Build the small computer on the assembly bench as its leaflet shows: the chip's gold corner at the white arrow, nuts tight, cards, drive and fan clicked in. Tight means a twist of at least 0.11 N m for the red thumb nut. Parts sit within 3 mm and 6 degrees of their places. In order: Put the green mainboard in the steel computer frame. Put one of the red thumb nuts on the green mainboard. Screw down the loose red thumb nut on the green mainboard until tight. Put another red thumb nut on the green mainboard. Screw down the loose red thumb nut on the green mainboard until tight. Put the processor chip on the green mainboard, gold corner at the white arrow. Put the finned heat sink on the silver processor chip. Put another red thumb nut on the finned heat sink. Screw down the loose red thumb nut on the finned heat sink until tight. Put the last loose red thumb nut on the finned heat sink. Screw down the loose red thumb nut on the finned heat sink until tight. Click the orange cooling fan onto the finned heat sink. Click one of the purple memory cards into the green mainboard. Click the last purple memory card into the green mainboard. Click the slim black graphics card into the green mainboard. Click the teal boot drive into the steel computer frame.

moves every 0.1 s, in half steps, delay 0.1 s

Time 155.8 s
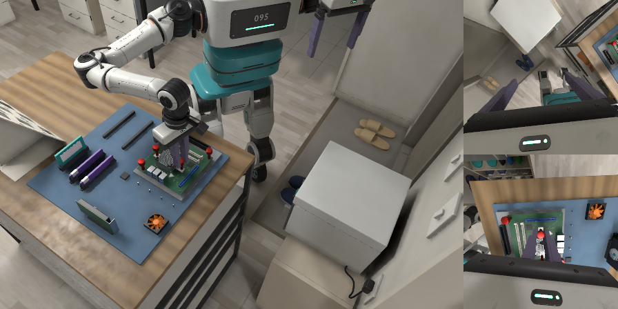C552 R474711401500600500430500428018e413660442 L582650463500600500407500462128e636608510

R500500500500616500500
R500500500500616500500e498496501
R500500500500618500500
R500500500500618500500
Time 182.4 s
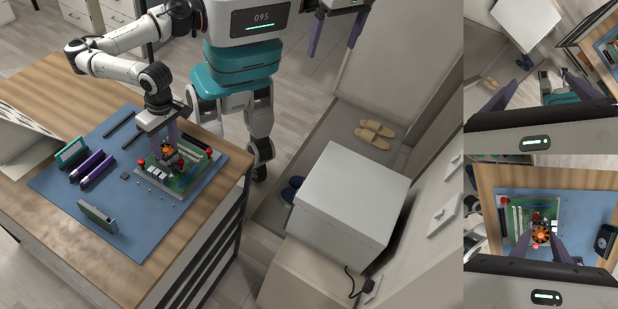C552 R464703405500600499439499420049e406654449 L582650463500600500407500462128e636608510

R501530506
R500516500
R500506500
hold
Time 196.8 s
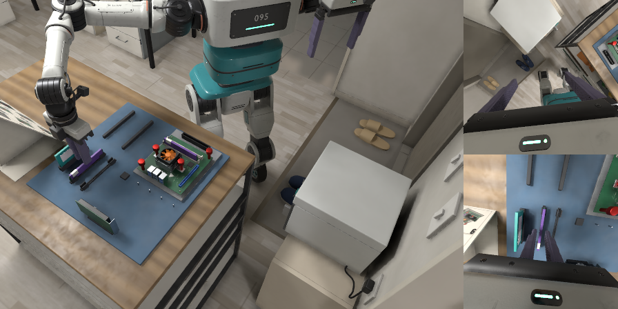C552 R401716405500600500584500446022e392640480 L582650463500600500407500463128e636608510

hold
hold
R500512500
R502526499
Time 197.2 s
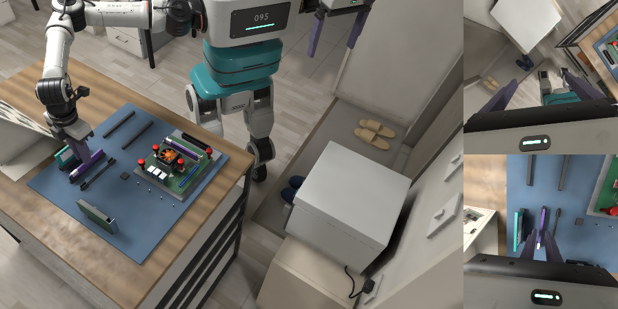C552 R401716405500600500584500446022e392640479 L582650463500600500407500462128e636608510

R502530499
R500526500
R501514502
R500504500
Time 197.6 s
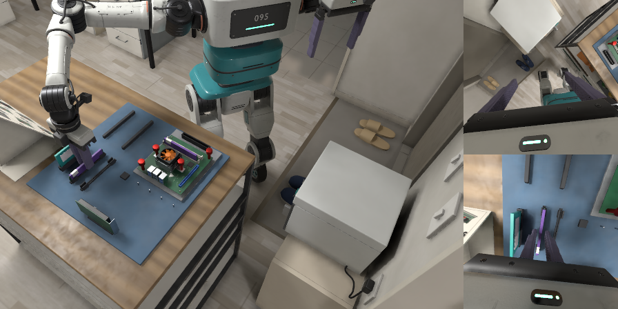C552 R401722405500600500584500446022e392641478 L582650463500600500407500463128e636608510

hold
R500500500500500500478
hold
hold
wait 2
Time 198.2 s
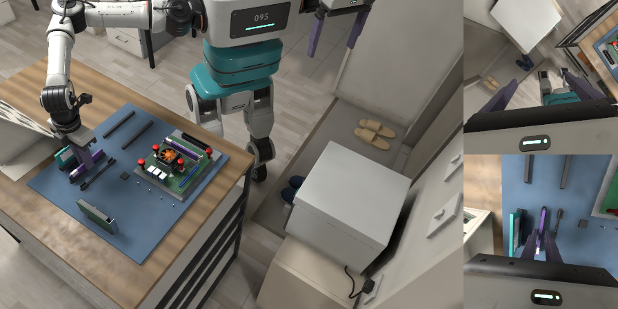C552 R401722405500600500584500446020e392641478 L582650463500600500407500463128e636608510

hold
hold
hold
R502478499
R504452500
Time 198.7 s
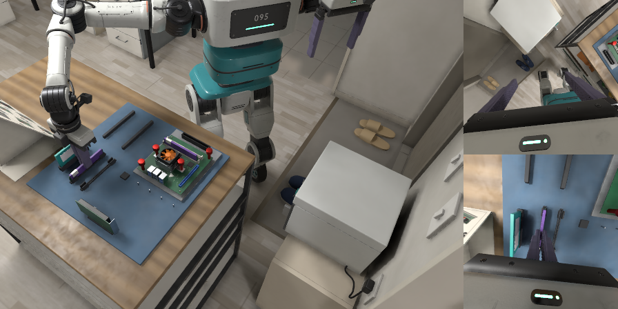C552 R401722405500600501584501446006e392641478 L582650463500600500407500463128e636608510

R515428503497508499500e497498515
R530420509499520498500e497504511
R559438516502538499500
R588462523502554499500
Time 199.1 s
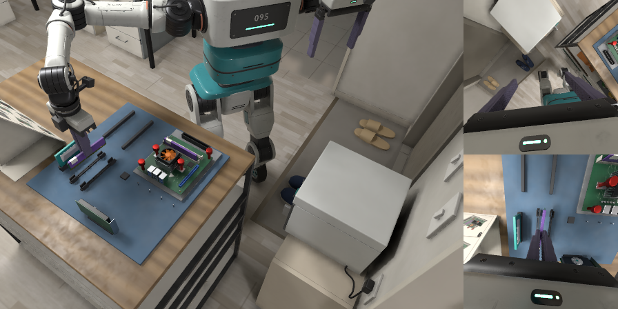C552 R406706406500600499578499437006e392640481 L582650463500600500407500463128e636608510

R603478526500562500500
R606484526501564497500
R606486526501566497500
R607488525501566497500
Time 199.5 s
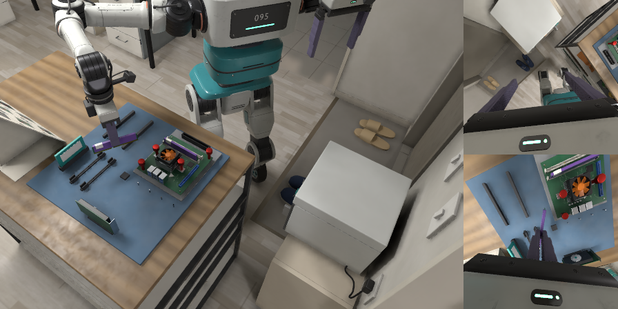C552 R428701412499600499541499409006e392641479 L582650463500600500407500462128e636608510

R607488525501564497500
R607486524503564496500
R605486525501566497500
R605490525502566499500
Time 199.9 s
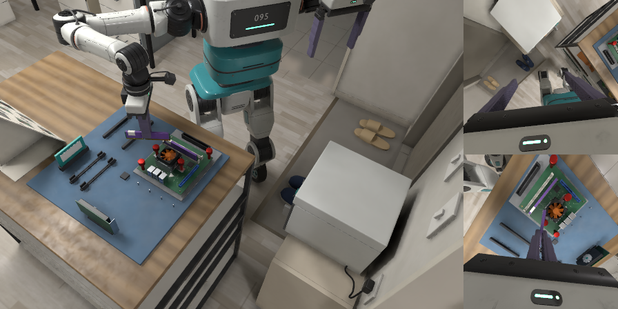C552 R451698417500600499493499400006e395645468 L582650463500600500407500462128e636608510

R603500526502564499500
R595514523502560499500
R563542516499540498500
R527566508499518498500
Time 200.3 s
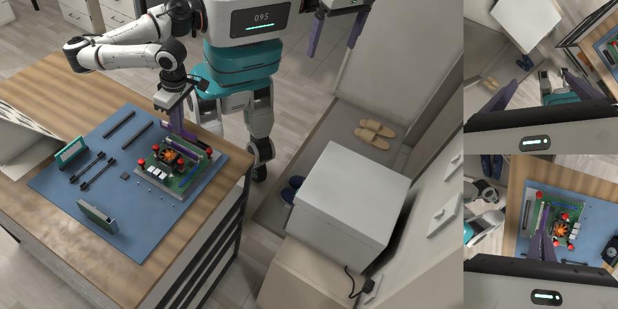C552 R473700423499600500450499413006e405654450 L582650463500600500407500462128e636608510

R505560502501506497500
R500538500
R500516500
R500504500
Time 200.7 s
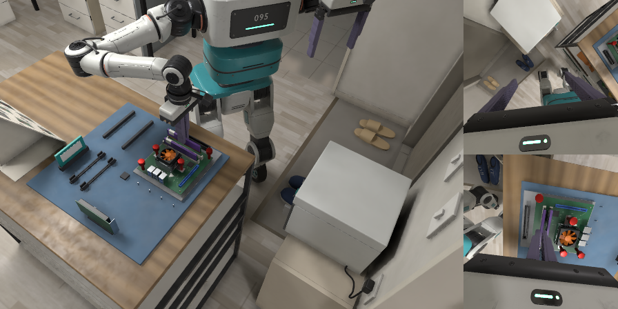C552 R474711423500600500446500416006e405657450 L582650463500600500407500463128e636608510

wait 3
R500502500
R500506500
R500510500499500503500
R500510500
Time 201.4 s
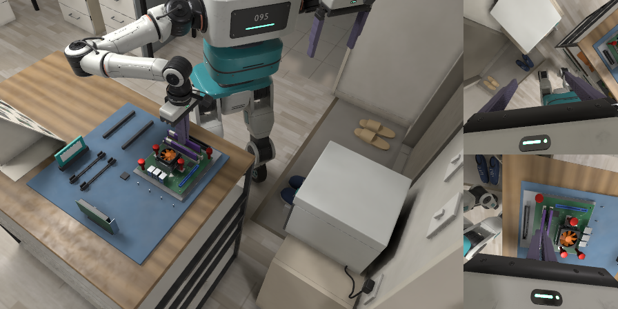C552 R474711423500600500446500416006e405657450 L582650463500600500407500462128e636608510

R500510500
R499510498
R500510500
R500510500
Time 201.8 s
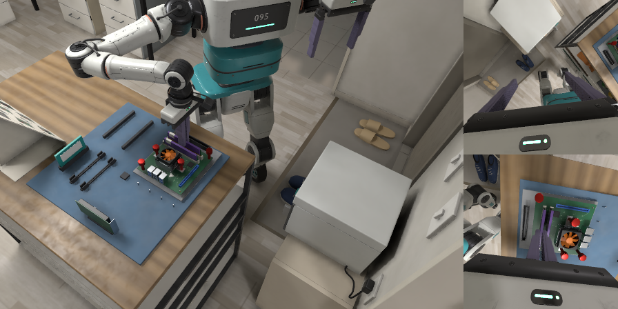C552 R474714423499600499446499416006e406658450 L582650463500600500407500462128e636608510

R500510500
R498510501
R498510501
R500510500
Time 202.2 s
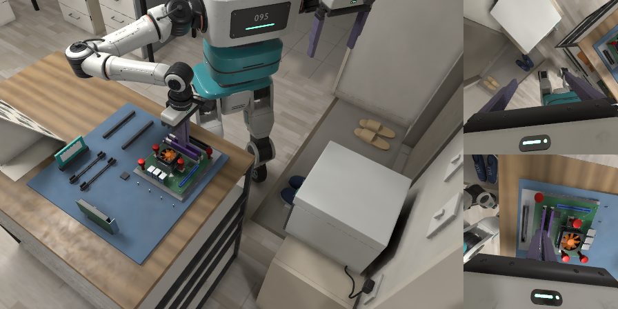C552 R474716423499600499446499416006e405658450 L582650463500600500407500462128e636608510

R500512500
hold
hold
R498504501
R498498501
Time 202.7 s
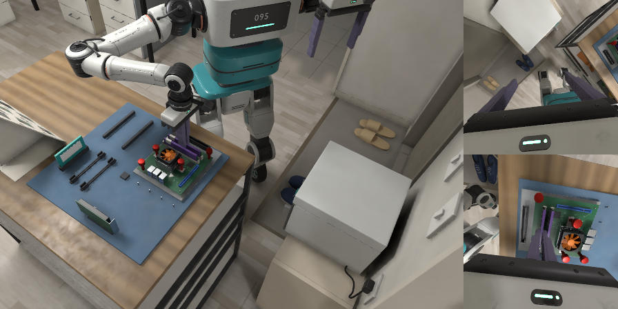C552 R474716423499600499446499416006e405658450 L582650463500600500407500463128e636608510

hold
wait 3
R498498501500500500514
R498500501500500500504
hold
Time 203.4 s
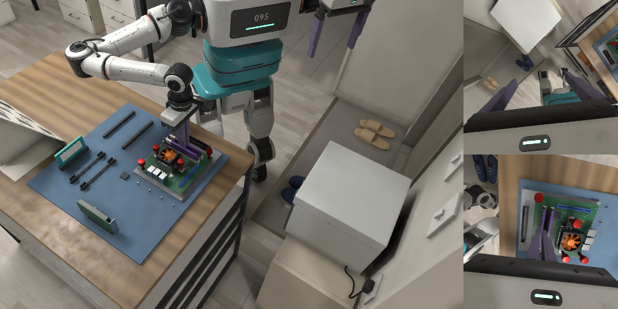C552 R474716423500600499446499416006e405658451 L582650463500600500407500462128e636608510

hold
hold
hold
hold
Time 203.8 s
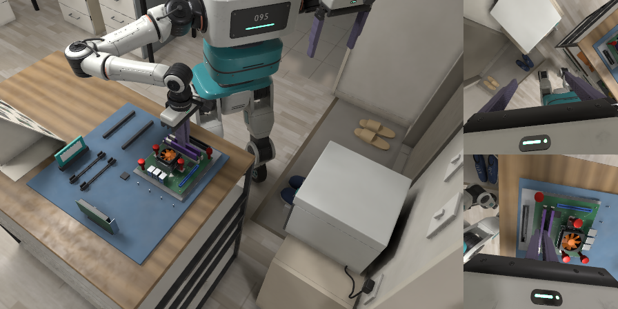C552 R474716423500600500446500416009e405658451 L582650463500600500407500463128e636608510

hold
hold
R500478500
R497456495500500500521
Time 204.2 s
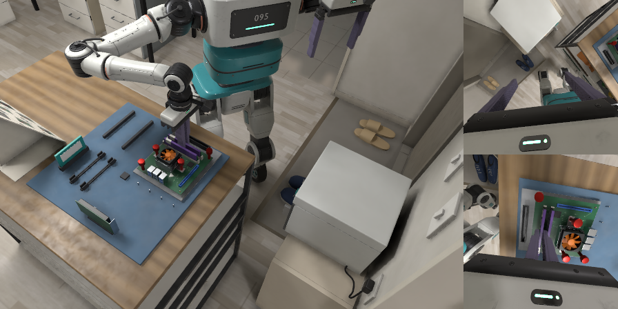C552 R474716423500600500446499416009e405658451 L582650463500600500407500463128e636608510

R483450473
R464458451
R449474432
R443488422
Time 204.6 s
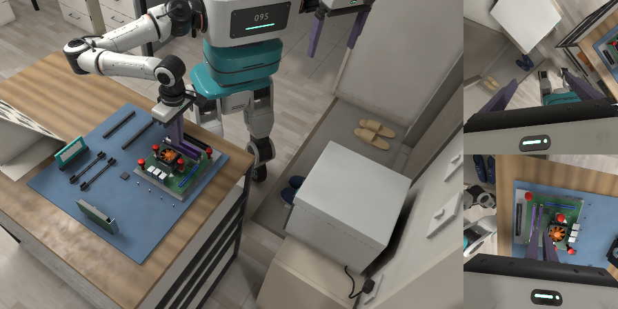C552 R469706416500600500446500416022e405656451 L582650463500600500407500463128e636608510

R440492416e501494497
R438492416e505494493
R438492416
R439494417
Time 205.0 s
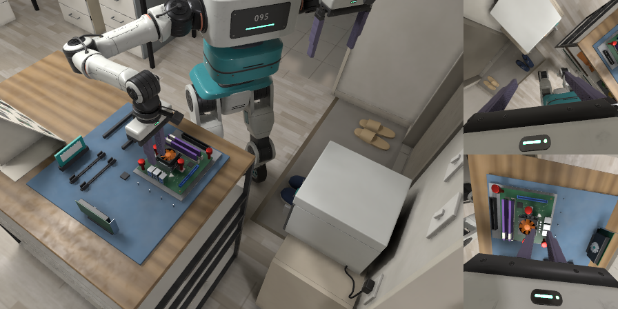C552 R457704400500600500446500416030e405655450 L582650463500600500407500462128e636608510

R440494416
R439492415
R439492415
R439492415
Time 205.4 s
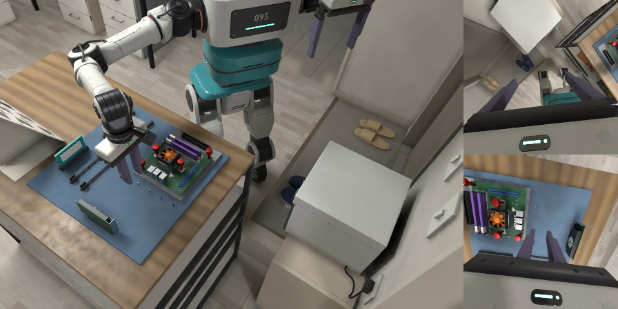C552 R442702379501600501446501416030e410656445 L582650463500600500407500463128e636608510

R439494415
R440496416
R450506429
R461520446
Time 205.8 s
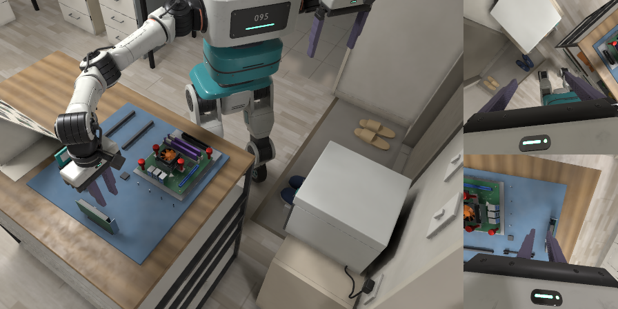C552 R429701361501600501446502416030e421654434 L582650463500600500407500462128e636608510

R478528469
R493530488
R498520496
hold
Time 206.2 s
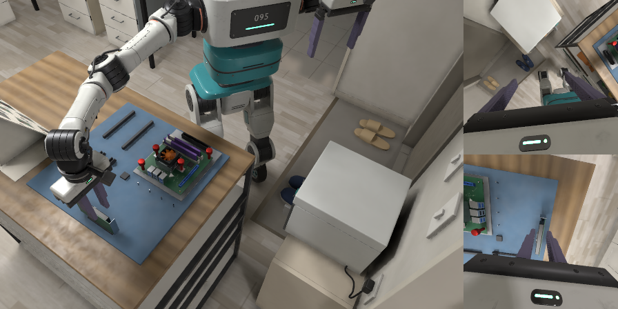C552 R425707356500600500446500416030e428653430 L582650463500600500407500462128e636608510

hold
hold
hold
R500512500
R502524499
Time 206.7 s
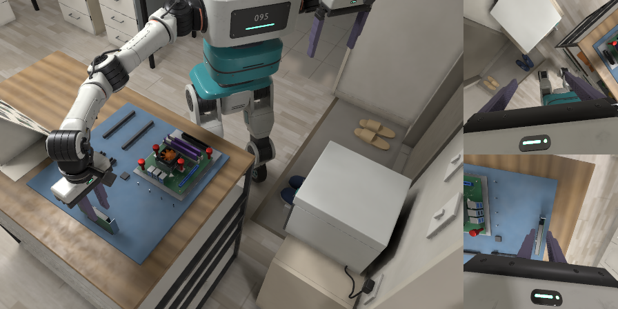C552 R425707356500600500446500416030e427654430 L582650463500600500407500462128e636608510

R502530499
R500530500
R498528501
R500524500
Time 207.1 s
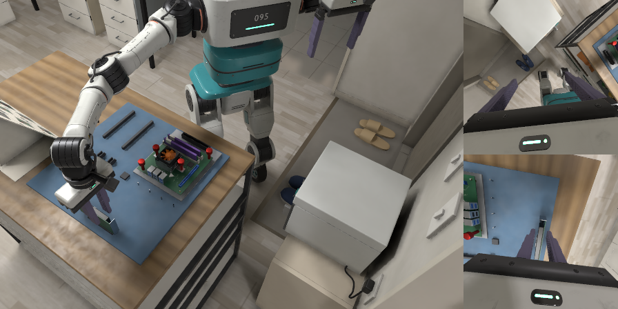C552 R426712356500600500446500416030e427656431 L582650463500600500407500463128e636608510

hold
R500504500
R500500500499500498470
hold
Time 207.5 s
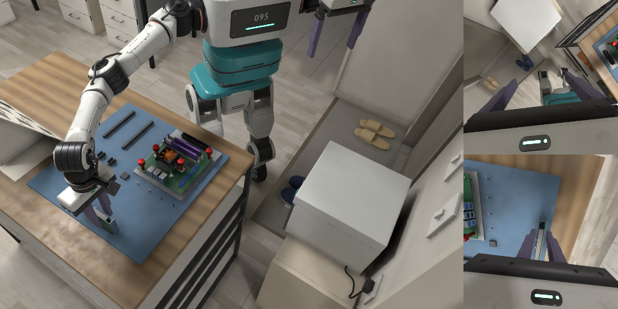C552 R426716356500600500446500416030e426658431 L582650463500600500407500463128e636608510

hold
hold
hold
hold
R500480500
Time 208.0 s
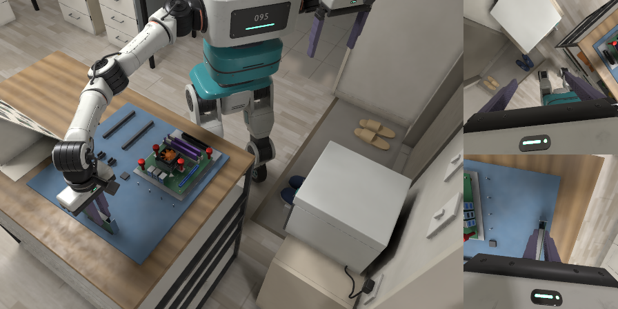C552 R425716356500600499446500416015e426658431 L582650463500600500407500462128e636608510

R503458501500502500500
R521448514500516500500
R541448530501534502500
R559460541503550501500
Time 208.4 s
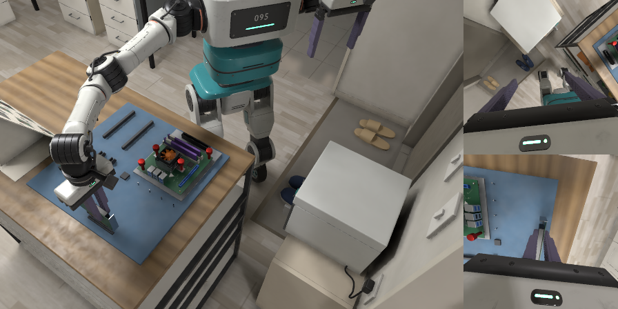C552 R427709357501600499442500419015e425656432 L582650463500600500407500462128e636608510

R569472547502558499500
R575478550501562497500
R576478552501562497500
R574476553502562499500e491492505
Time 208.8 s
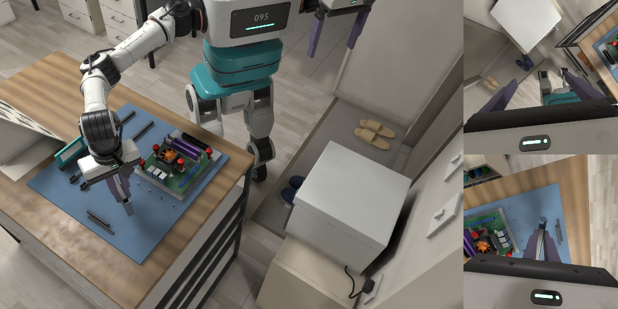C552 R442702367500600499414499449015e419657436 L582650463500600500407500462128e636608510

R576476552502562499500e491480505
R576478552502564499500e499480498
R576478552501564497500e503484496
R578478551501562497500e509478491
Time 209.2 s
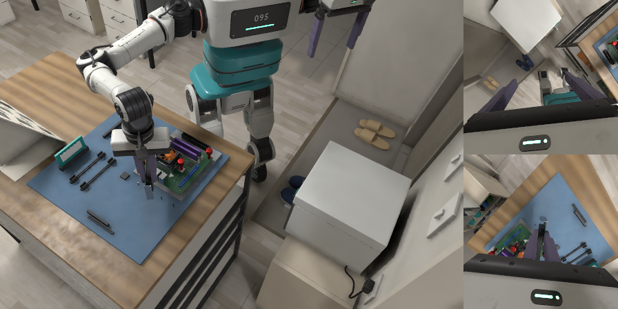C552 R458697378499600499400499494015e418655437 L582650463500600500407500463128e636608510

R575482550504562498500e512480489
R574496548504560498500e517492486
R567516543502554499500e517504486
R542542527502534499500
